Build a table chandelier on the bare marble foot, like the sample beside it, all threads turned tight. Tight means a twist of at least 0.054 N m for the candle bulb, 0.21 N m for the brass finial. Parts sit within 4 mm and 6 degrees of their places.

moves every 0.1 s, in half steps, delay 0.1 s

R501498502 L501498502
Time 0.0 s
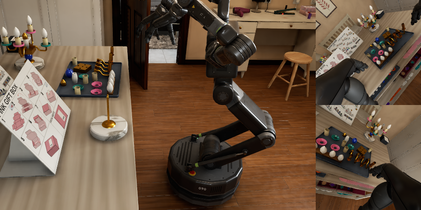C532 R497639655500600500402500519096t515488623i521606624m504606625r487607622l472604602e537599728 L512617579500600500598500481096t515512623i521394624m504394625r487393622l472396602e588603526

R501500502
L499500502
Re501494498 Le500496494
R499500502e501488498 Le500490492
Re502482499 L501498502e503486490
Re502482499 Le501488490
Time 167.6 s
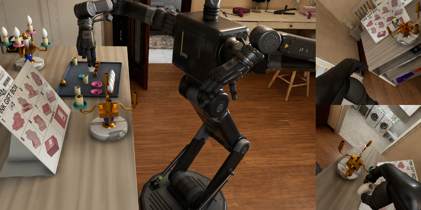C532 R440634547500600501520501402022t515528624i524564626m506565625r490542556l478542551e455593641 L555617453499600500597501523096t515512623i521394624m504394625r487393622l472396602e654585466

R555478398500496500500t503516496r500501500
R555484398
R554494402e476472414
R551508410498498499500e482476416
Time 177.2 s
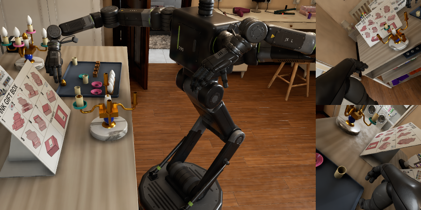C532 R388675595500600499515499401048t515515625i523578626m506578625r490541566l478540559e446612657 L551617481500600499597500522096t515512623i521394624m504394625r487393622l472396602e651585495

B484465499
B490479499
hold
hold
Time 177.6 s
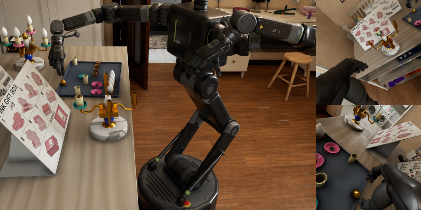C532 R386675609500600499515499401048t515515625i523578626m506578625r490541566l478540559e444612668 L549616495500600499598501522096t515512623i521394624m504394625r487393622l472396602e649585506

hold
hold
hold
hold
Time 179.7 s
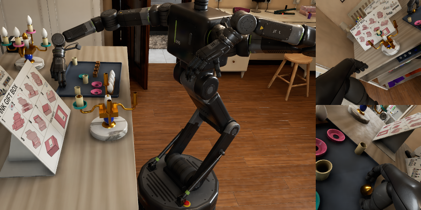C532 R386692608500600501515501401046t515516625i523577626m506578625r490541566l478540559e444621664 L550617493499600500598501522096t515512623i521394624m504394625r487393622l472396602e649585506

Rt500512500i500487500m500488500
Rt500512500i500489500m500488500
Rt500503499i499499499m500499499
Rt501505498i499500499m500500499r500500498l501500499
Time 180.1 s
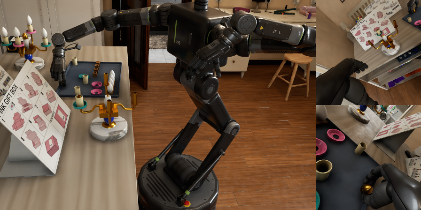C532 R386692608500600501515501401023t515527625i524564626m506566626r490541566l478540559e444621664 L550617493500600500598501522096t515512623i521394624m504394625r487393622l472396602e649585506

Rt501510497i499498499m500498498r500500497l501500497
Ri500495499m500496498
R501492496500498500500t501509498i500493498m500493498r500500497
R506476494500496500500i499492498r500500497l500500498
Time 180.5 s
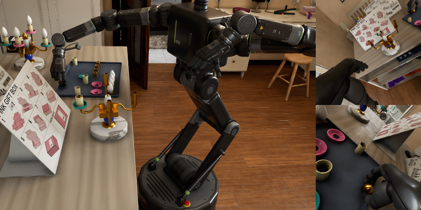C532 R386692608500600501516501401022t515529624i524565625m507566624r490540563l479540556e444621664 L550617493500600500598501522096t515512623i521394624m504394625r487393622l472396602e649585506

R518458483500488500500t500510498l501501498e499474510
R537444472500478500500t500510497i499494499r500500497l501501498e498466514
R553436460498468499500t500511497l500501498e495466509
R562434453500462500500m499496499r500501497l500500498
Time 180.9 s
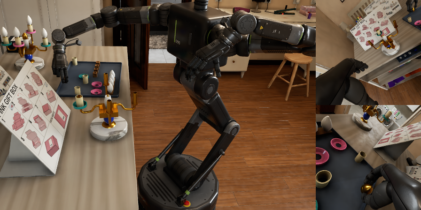C532 R393683603500600500529500404021t515529624i524564625m507565624r490540559l479541554e444615666 L550617493500600500598500522096t515512623i521394624m504394625r487393622l472396602e649585506

R565430448500458500500
R566432446501458498500t501511497l500501498
R565432448501458498500m500495498r499501498
R565434448499460497500
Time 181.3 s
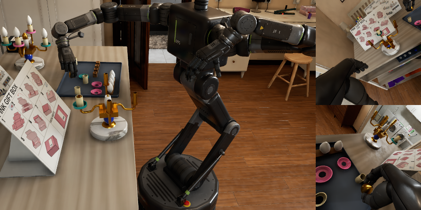C532 R406669593499600500555501416021t515529624i524564625m506565625r490541557l479542551e443610664 L550617493500600500598500522096t515512623i521394624m504394625r487393622l472396602e649585506

R568434446499458497500e489472469
R567436448500458500500e488470465
R567436448500458500500e488472458
R565436448500460500500e493476458
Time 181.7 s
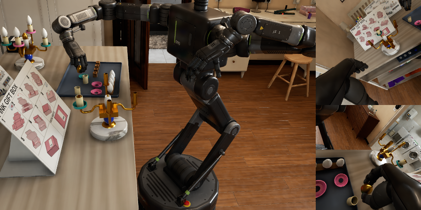C532 R419657583499600500577501436021t515529624i524564625m506565625r490542556l478542551e441605658 L550617493500600500598500522096t515512623i521394624m504394625r487393622l472396602e649586505

R565438448501460498500e494476454
R565440448501460498500e493472443
R567446450501458498500
R565438448498458499500
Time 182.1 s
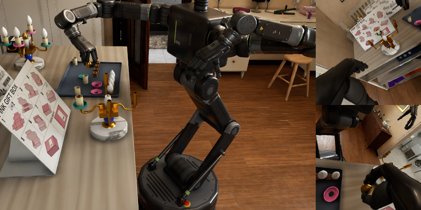C532 R433644572500600500591500460021t515529624i524564625m506565625r490542556l478542551e440599648 L550617493499600500598501522096t515512623i521394624m504394625r487393622l472396602e649585506

R565448450500460500500
R565444448500460500500
R565448450501460498500e508472429
R562458453501462498500e511472428
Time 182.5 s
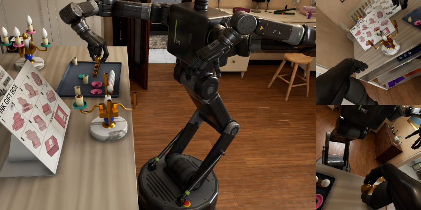C532 R446634562500600500599500487021t515529624i524564625m506565625r490542556l478542551e440595634 L550617493500600500598501522096t515512623i521394624m504394625r487393622l472396602e649585506

R551472460500468500500
R539488471498476499500
R522498484498484499500
hold
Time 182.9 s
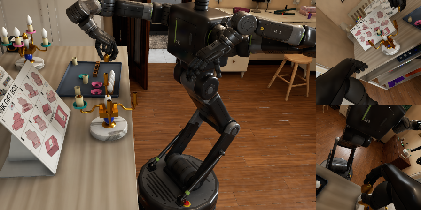C532 R454631555500600500600500505021t515529624i524564625m506565625r490542556l478542551e442593624 L550617492499600500598501522096t515512623i521394624m504394625r487393622l472396602e649585506

hold
hold
hold
hold
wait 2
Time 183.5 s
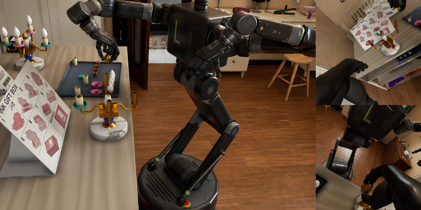C532 R455631555500600500600500506021t515529624i524564625m506565625r490542556l478542551e442593624 L550617493499600500598501522096t515512623i521394624m504394625r487393622l472396602e649585506

R499500504
hold
hold
hold
B500501500
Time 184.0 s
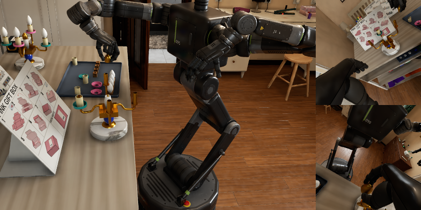C532 R455631555500600500600500506021t515529624i524564625m506565625r490542556l478542551e442593624 L550617493499600500598501522096t515512623i521394624m504394625r487393622l472396602e649585506

B503507500
R499498502 B509518500
B515532500
B520542501
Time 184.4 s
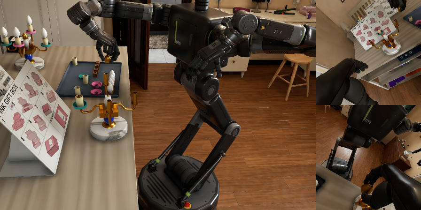C532 R455631550500600499600500505021t515529624i524564625m506565625r490542556l478542551e443593617 L550616487500600499598501522096t515512623i521394624m504394625r487393622l472396602e650585498

B523549501
B524551501
B522549500
B520542500
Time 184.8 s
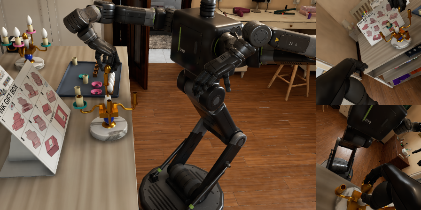C532 R459631523500600500600500506021t515529624i524564625m506565625r490542556l478542551e446593593 L554617461499600500597501522096t515512623i521394624m504394625r487393622l472396602e653585475

B515532500
B509520501
hold
hold
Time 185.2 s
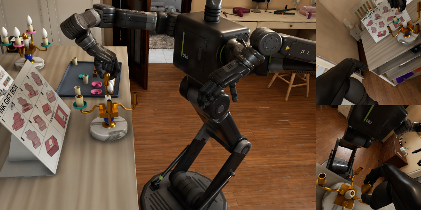C532 R460631513500600500600500506021t515529624i524564625m506565625r490542556l478542551e447593584 L555618450500600500597500522096t515512623i521394624m504394625r487393622l472396602e655585464

hold
hold
hold
hold
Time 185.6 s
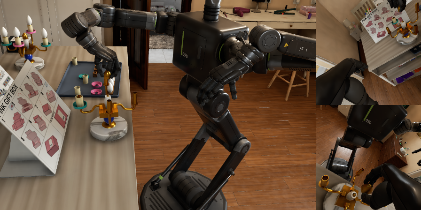C532 R460631515500600499600500506021t515529624i524564625m506565625r490542556l478542551e447593583 L555617453500600500597501522096t515512623i521394624m504394625r487393622l472396602e655585465

hold
hold
hold
hold
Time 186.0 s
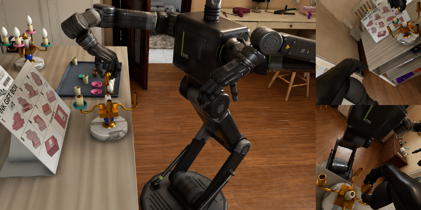C532 R460631514500600500600500506021t515529624i524564625m506565625r490542556l478542551e447593583 L555617452499600500597501523096t515512623i521394624m504394625r487393622l472396602e655585465

hold
R500514500
R497530501
R494548504
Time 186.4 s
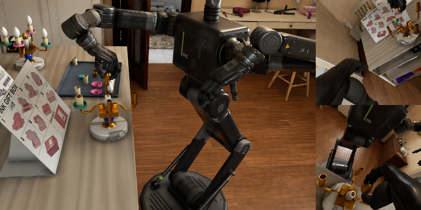C532 R460634514500600500600500506021t515529624i524564625m506565625r490542556l478542551e447595583 L556617452499600500597501522096t515512623i521394624m504394625r487393622l472396602e655585465

R494554506
R494554504
R497548503500500500500e499516504
R497538501e499514502
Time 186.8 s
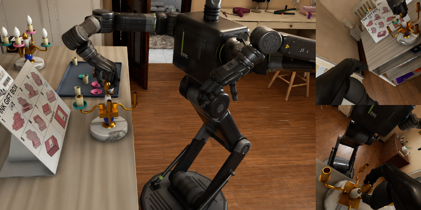C532 R459645514500600500600500506021t515529624i524564625m506565625r490542556l478542551e447600584 L555617452500600500597501522096t515512623i521394624m504394625r487393622l472396602e655585465

R499524502e499512502
R499512502e500504500
hold
hold
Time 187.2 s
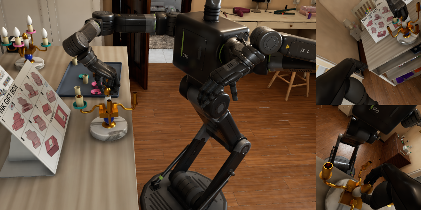C532 R459648514500600500600500506021t515529624i524564625m506565625r490542556l478542551e447601584 L555617452499600500597501523096t515512623i521394624m504394625r487393622l472396602e655584465

hold
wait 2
R497498501
R497502503
R499504504
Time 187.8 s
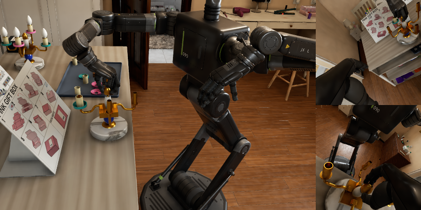C532 R459648514500600500600500506021t515529624i524564625m506565625r490542556l478542551e447601584 L556617452499600500597501523096t515512623i521394624m504394625r487393622l472396602e655584465

R499506502
R499506502
R499508502
R499508502
